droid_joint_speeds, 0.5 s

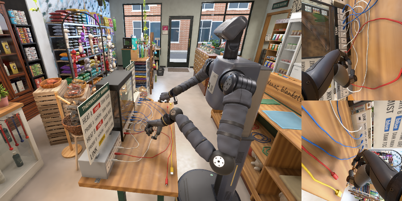R joints 3 62 -38 128 -5 -83 39, 412 -381 928, 5 -62 -78, 100 8 0, 7, tips 17 31 107, 18 63 108, 6 43 75, -10 40 66, -21 39 60. L joints 16 39 -43 127 2 -74 -3, 477 181 955, 42 45 -79, -70 71 4, 8, tips 18 -31 106, 18 -63 108, 6 -44 74, -10 -40 66, -21 -39 60. Torso joints 800. Base. Camera 388 901 1526, 10 -91 -41, -99 -11 0

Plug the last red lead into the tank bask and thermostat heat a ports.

[-0.07, -0.04, -0.03, 0.05, -0.10, -0.10, 0.08, 0.93, 0.000, 0.000, 0.000, 0.000, 0.000, 0.000, 0.000, 0.000, 0.000, 0.000, 0.000, 0.000, 0.000, 0.000, 0.000, -0.48, 0.28, 0.33, 0.20, -0.30, -0.18, 0.53, 0.92, 0.000, 0.000, 0.000, 0.000, 0.000, 0.000, 0.000, 0.000, 0.000, 0.000, 0.000, 0.000, 0.000, 0.000, 0.000, 0.000, 0.000, 0.000, 0.000]
